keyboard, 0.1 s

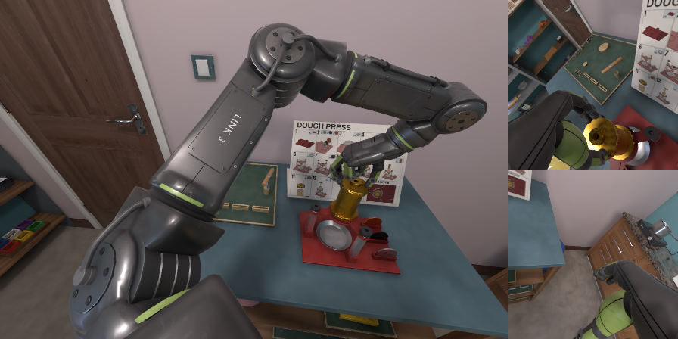R 496 322 -62, 0 100 0, 78 0 63, 96, tips 15 -12 123, 21 106 124, 4 106 125, -13 107 122, -28 104 102. L 248 321 366, 8 100 -1, 91 -8 -40, 48, tips 13 -14 125, 24 -76 125, 6 -77 125, -10 -43 56, -22 -42 51. Base. Head 51 38. Camera 573, 0 62 79, 100 0 0

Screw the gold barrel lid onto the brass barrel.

L> z4 thumb 0 3 0 index 0 -3 0 middle 0 -3 0
